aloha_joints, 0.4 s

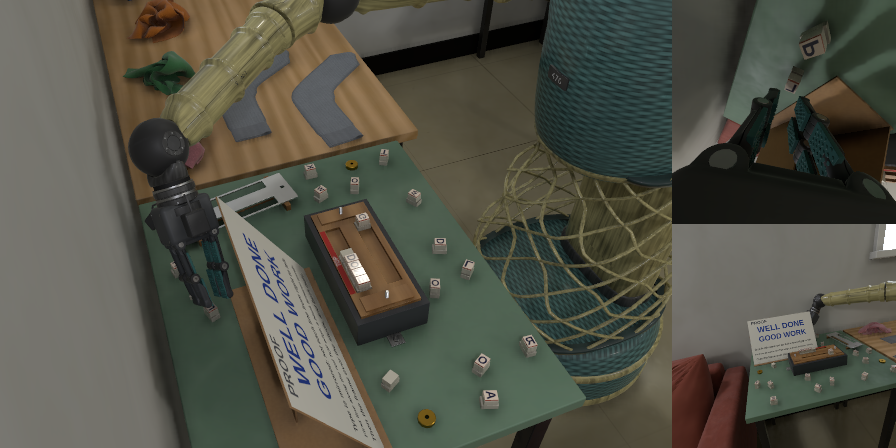R joints 95 4 75 47 136 65 102, 952 205 66, -7 58 -81, -94 -31 -14, 23. Torso joints 478. Camera 973 863 822, -24 -67 -70, -94 35 -2
[1.659, 0.070, 1.318, 0.827, 2.368, 1.127, 1.773, 0.21, 0.478]

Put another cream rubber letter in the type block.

[1.657, 0.071, 1.318, 0.833, 2.366, 1.121, 1.768, 0.21, 0.478]
